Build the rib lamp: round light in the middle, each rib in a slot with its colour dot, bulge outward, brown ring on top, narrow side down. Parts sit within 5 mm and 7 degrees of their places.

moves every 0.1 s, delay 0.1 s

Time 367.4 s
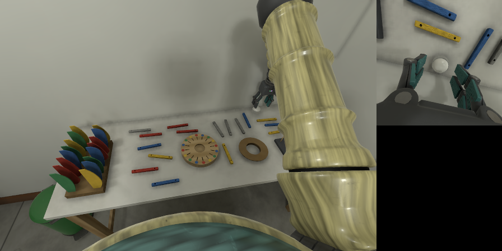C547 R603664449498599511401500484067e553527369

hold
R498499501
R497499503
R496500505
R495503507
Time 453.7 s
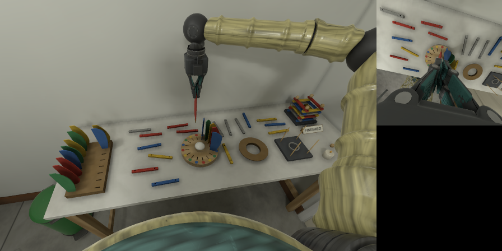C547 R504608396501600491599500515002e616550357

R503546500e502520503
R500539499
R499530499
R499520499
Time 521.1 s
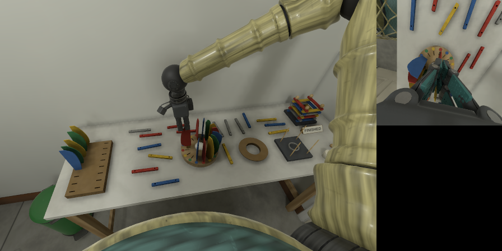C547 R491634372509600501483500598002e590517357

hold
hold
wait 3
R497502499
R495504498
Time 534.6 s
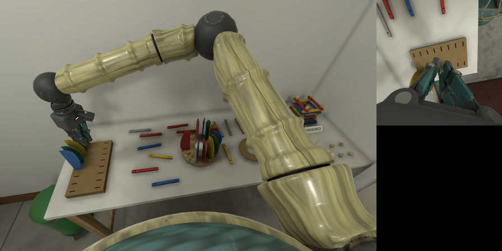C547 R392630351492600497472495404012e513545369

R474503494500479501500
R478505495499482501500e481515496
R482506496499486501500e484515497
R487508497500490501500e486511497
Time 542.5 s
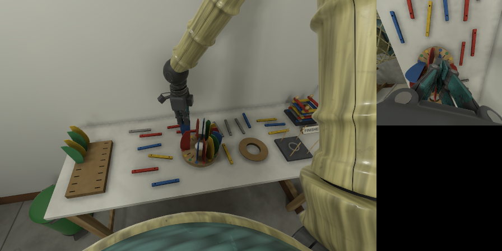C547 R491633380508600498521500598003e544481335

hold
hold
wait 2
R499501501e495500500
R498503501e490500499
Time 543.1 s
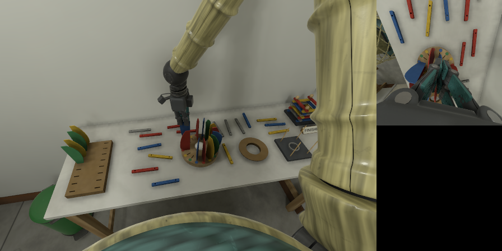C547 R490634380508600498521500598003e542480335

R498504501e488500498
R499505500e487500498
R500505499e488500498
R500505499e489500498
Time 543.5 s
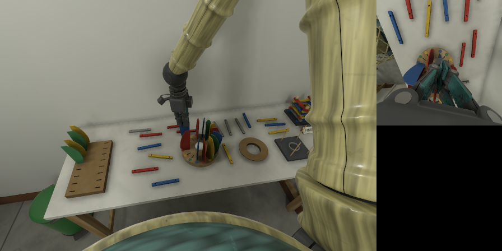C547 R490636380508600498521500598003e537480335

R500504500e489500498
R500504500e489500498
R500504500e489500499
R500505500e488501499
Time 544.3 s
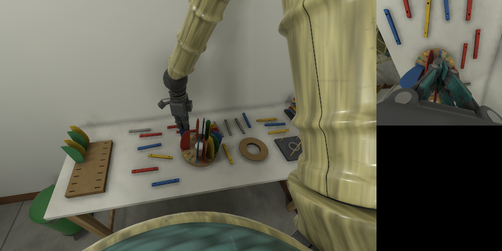C547 R490641380508600498521500598003e528481334

R500504500
hold
R500501499
hold
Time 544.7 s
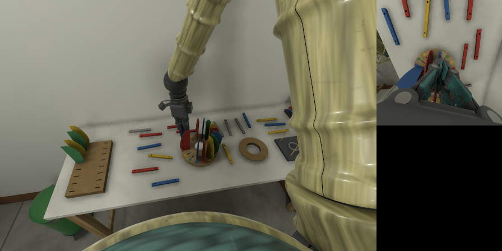C547 R490643380508600498521500598003e527482334

hold
hold
R499500500500500500510
R499500500500500500506
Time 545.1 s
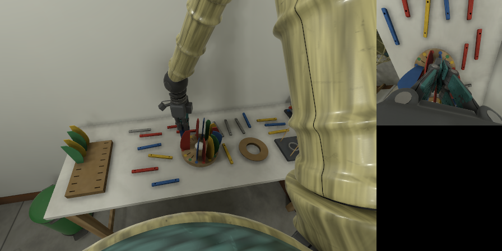C547 R490643380508600498521500598003e527482334

R500500500
hold
hold
hold
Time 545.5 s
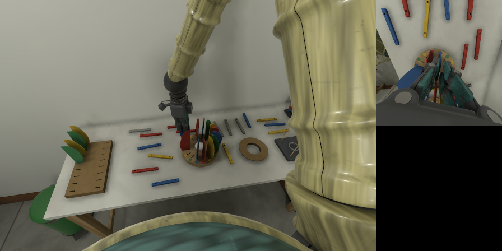C547 R490643380508600498521500598012e527482334

hold
hold
hold
R500496500
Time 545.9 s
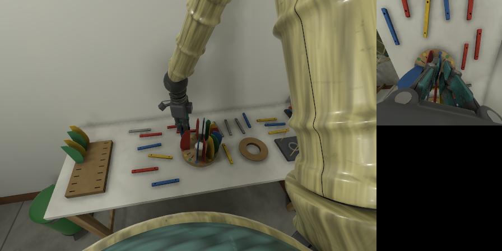C547 R490643380508600498521500598012e527482334

R500490500
R499482499
R498475499500499500500
R496475499500497500500e513488489
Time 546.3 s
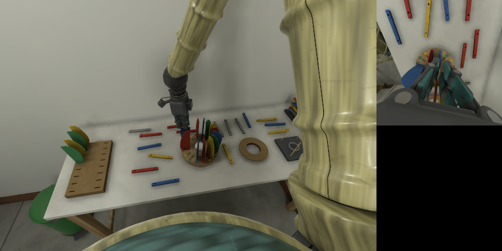C547 R490637380508600498521500598012e528480332

R493479499500494500500
R489486498499490500500
R484493497499487500500
R480498496500483500500
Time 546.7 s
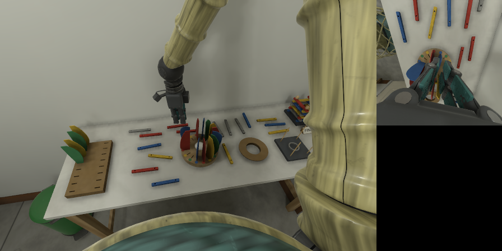C547 R486629379508600499509500600012e532476328

R477500494500480500500
R473500493500476500500e497505507
R469500493499473500500e497507509
R465500493499469500500e495509510
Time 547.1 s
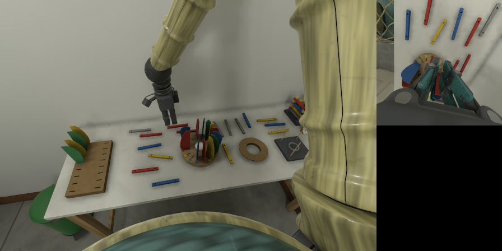C547 R473629376508600502471501596012e530478330

R461500492500466500500e494511510
R458500490500464500500e493512512
R457500490499463500500e492514513
R456500491499462500500e492515514
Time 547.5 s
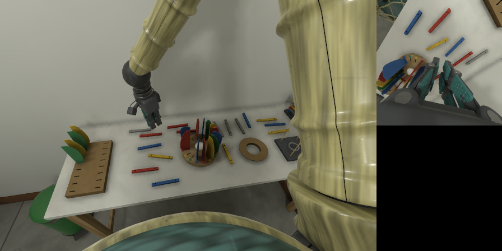C547 R458629372507600505431501572012e527482334

R456501490499461500500e491517515
R456501490500461500500e491518516
R456501490500462500500e490520516
R456500490500462500500e489521515
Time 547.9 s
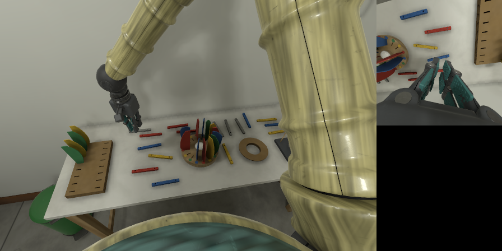C547 R439629368504600508402502521012e523489340

R456500490499462500500e488522515
R456500490499462500500e487523516
R456500490500461500500e486525515
R456501490500461500500e485526514
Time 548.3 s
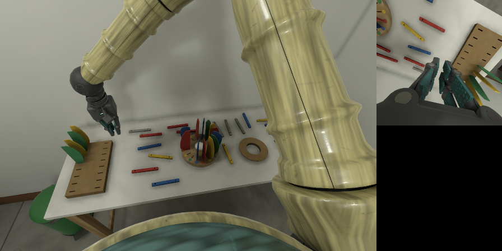C547 R420629363500600509407503464012e517499347

R456501490500462500500e483527513
R456500490500462501500e482527512
R457501490500463501500e481528510
R460501490500465500500e481527508
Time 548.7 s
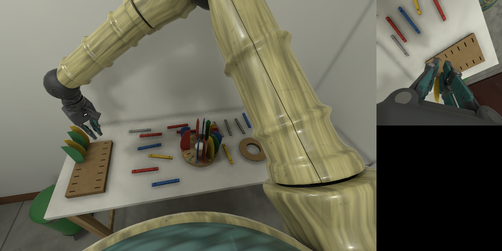C547 R398629358494600507448503415012e507513353

R464500491500467500500e481526507
R468500492500471500500e483522505
R471502493500475501500e484520503
R475504494500479501500e485519502
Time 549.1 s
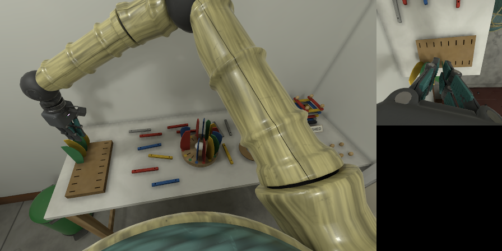C547 R384629354492600504490503401012e499524355

R479506494501482500500e486519502
R484508496501485500500e489516502
R487509497500488501500e491512501
R492508497500493501500e495509501
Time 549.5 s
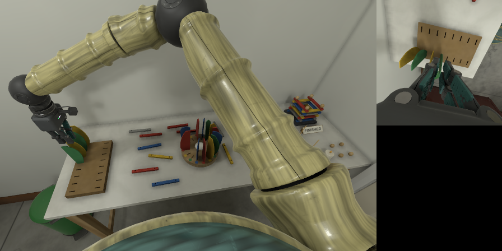C547 R377632353491600502512503401012e494530356

R496504499500496500500e497505500
R498501500500498500500e498502500
hold
hold
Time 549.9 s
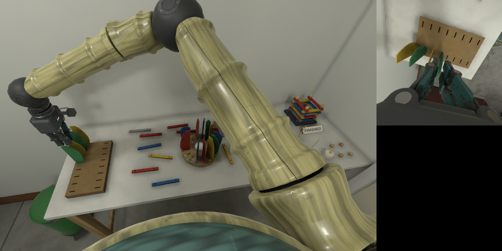C547 R375634352491600502518503402012e492533356

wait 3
R501501497
R501503495501500500500
R500507495
R500511497
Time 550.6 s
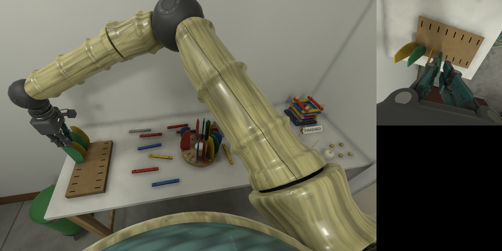C547 R375635351491600502517504402012e492532356

R500515500
R500517501
R500513500
R500508500e500507502
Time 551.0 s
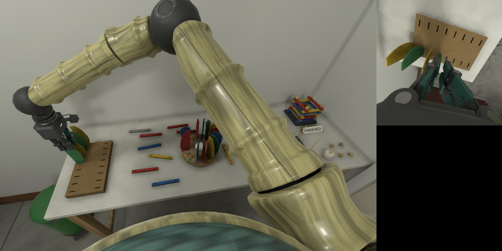C547 R375642350491600503517504402012e490535356

R500503500
hold
hold
hold
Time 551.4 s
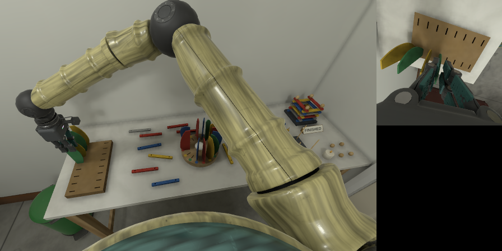C547 R375643351491600503517504402012e490536356

R500500500500500500488
hold
hold
hold
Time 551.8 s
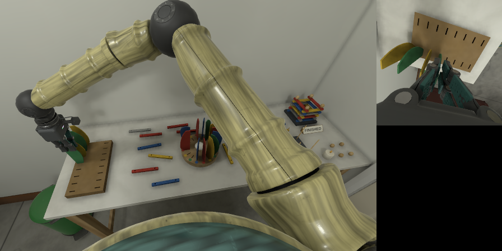C547 R375643351491600503517504402003e490536356

hold
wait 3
R500496500
R500490499
R501481499500499500500
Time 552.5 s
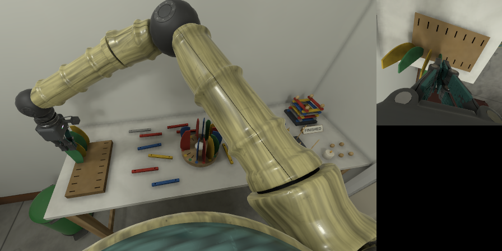C547 R375642351491600503517504402003e490536356

R502473499
R506464500500497500500e514484501
R512455501500493500500e522481503
R519449504499490500500e529478504
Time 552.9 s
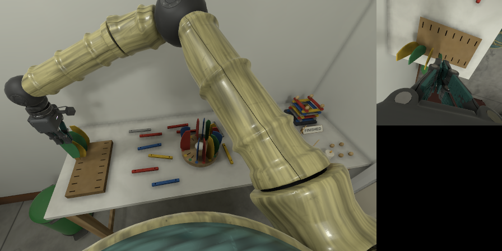C547 R378626351490599503523505403003e497527356

R525447505499487499500e534479505
R531452507499482499500e539484508
R536461509499479499500e543491511
R544471512499475499500e548498514
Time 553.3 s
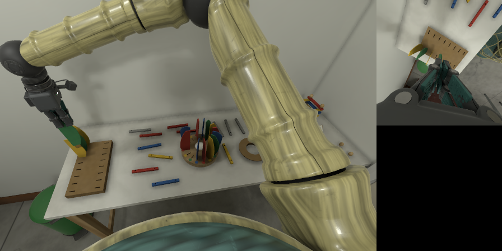C547 R389607353490600500543505410003e509521358

R550480515499472499500e552503515
R556489517498468499500e556510516
R562497519498465498500e559516516
R567501520499462498500e562519514
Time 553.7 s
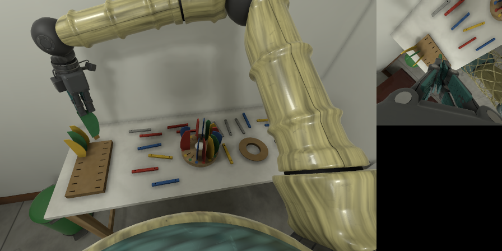C547 R414599361492600495582504443003e539523366

R570501521499460498500e563521511
R571501521499460498500e563521507
R570501522499460498500e561520502
R569502522499460498500e558518498
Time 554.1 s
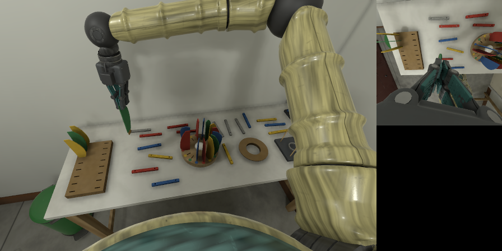C547 R445599371497600492600503499003e567532369

R567502521499461497500e555519496
R562501518500464498500e550516493
R556501517500468498500e545513491
R550501515500472498500e538512491
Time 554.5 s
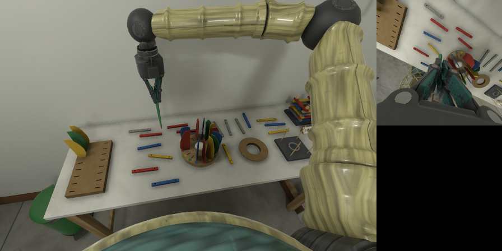C547 R469599379502600492589502545003e584537367

R543501514500475498500e534510491
R536504511500479499500e528508491
R530507509500483499500e524509492
R523514507500486499500e518512495
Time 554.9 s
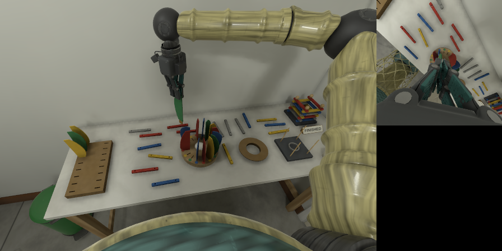C547 R488600385506600494566500575003e603543363

R517522505500490499500e513514498
R510533503500494499500e507516501
R505541502500497500500e505517502
R502546501e501521504
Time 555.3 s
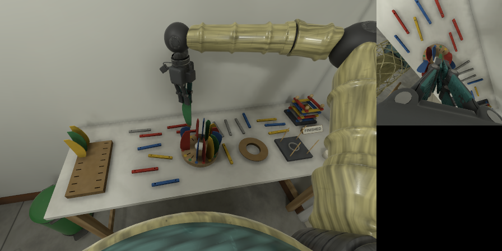C547 R493614387507600495558500582003e607550363

R501545499e501521504
R500539499e498517504
R499530499e499513503
R499520499
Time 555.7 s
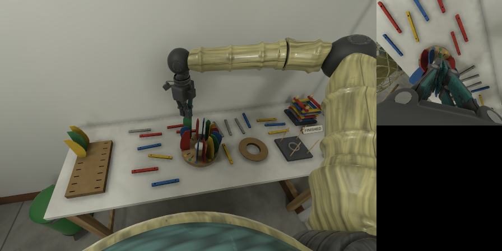C547 R493630387507600495558500582002e606556364

R500512499
R500505500
hold
hold
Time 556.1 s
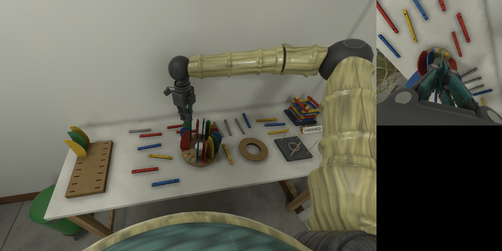C547 R493635387507600495558500582002e606559365

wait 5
R500500499
hold
R500501500
R500502500
R499504499
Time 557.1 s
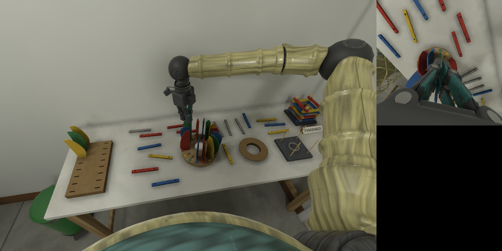C547 R494635387507600495558500582002e606559365

R499505499
R500506500
R500507500
R500507500
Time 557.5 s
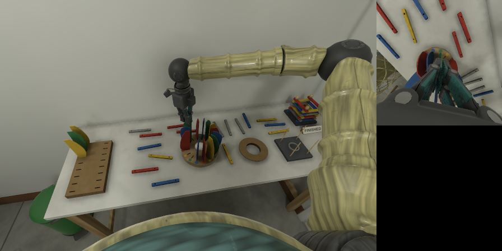C547 R494637387507600495558500582002e606560365

R500507500
R500506500e499507501
R500504499
R500503499
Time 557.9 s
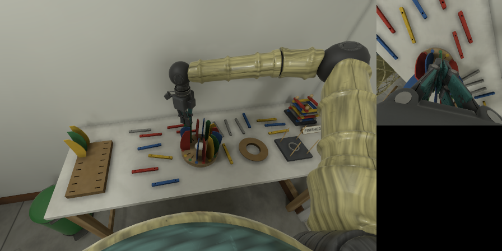C547 R494640387507600495558500582002e606561365

hold
R499500500
hold
hold
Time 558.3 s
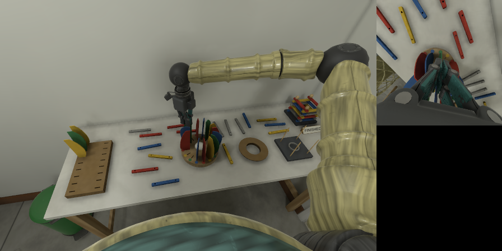C547 R494641387507600495558500582002e606562365

R500500500500499500510
R500499499500499500506
hold
hold
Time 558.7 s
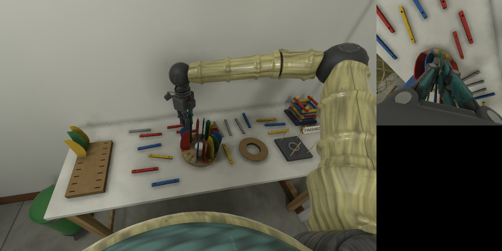C547 R494640387507600495557500582013e606562365

hold
hold
hold
R499500500
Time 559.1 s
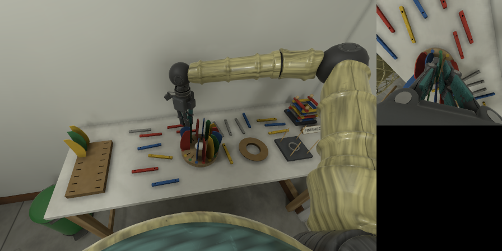C547 R494640387507600495557500582012e606562365

hold
hold
R500496500
R500491500
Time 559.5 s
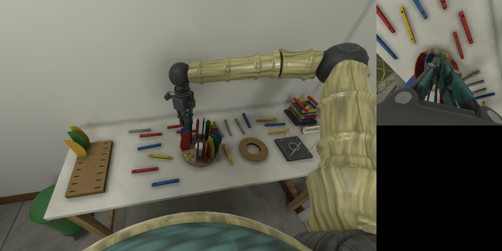C547 R493640387507600495557500582012e606562365

R499483500500501500500
R498476499
R493474498500503500500e497490500
R488478497500506500500e493491502
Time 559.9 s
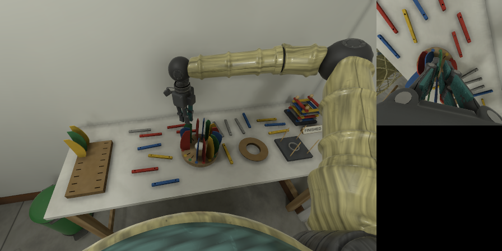C547 R493634387507600495558500582012e606558364

R483486497500510500500e486493505
R477493496500513500500e480496508
R470497493500516500500e474496510
R464499492500520500500e470496511
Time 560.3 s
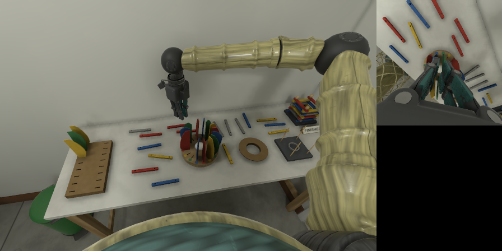C547 R486627385506600494569500573012e600555367

R457500491500524500500e464495512
R451500489501526501500e459495512
R445500488501530501500e454496512
R440500487500534501500e449495511
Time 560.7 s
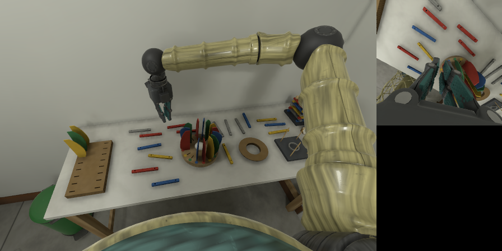C547 R468627381504600492589500545012e585553371

R435500486501536501500e444493509
R432500485501538501500e441493506
R431499485501539502500e440493503
R431499486501539502500e440493500
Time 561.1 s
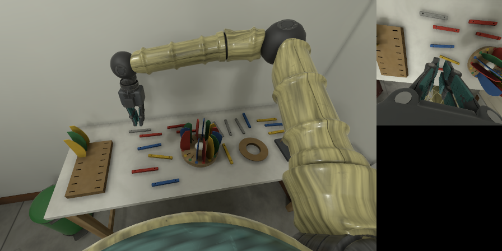C547 R440627375499600491600500493012e560550375

R431500486501538502500e438490496
R432500485501538501500e439492493
R437500486502536501500e442492490
R442500488502533501500e446493488
